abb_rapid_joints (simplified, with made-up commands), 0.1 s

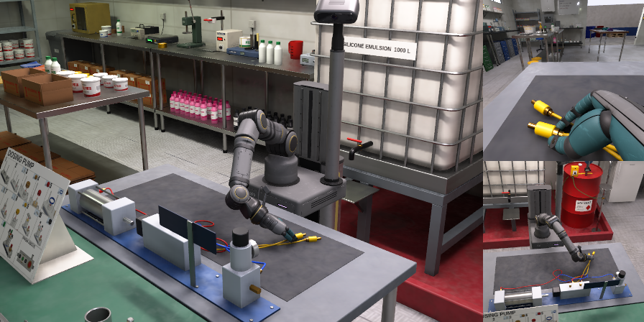R joints -12 53 20 78 45 63 -57, 394 351 893, -69 19 -70, 30 95 -4, 3, tips 13 28 104, 13 50 105, 6 37 59. Torso joints 528. Base. Camera 1543 1315 1696, -65 -68 -34, -72 70 -2
MoveAbsJ [-12.4,52.8,19.7,77.5,44.8,62.6,-56.6], v10, fine, tool0;
g_MoveTo 3.0;
Set_thumb [12.7,27.6,104.2];
Set_index [13.2,49.7,105.1];
Set_middle [5.7,36.6,59.3];
Set_torso [527.8];
Set_base [0.0,0.0,0.0];

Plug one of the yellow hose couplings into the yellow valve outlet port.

g_MoveTo 0.0;
Set_thumb [12.9,32.4,103.3];
Set_index [13.3,45.6,104.0];
Set_middle [5.7,36.6,57.1];
Set_base [0.1,0.0,0.0];
